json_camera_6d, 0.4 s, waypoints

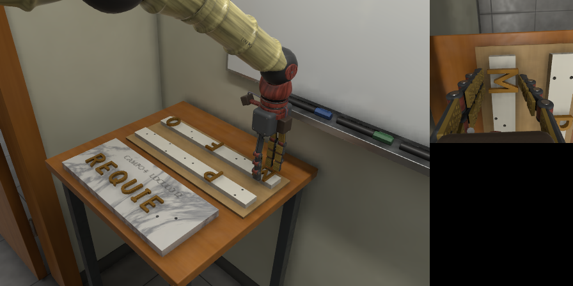R 131 63 963, -2 83 56, -69 39 -61, 55. Camera 633, 2 -83 -56
{"arm": {"position": [0.131, 0.063, 0.963], "rotation": [0.721, 0.401, -0.565, -0.692, 0.391, -0.606], "gripper": 0.055}}

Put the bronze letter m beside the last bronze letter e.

{"arm": {"position": [0.131, 0.062, 0.964], "rotation": [0.721, 0.401, -0.565, -0.693, 0.393, -0.605], "gripper": 0.028}}
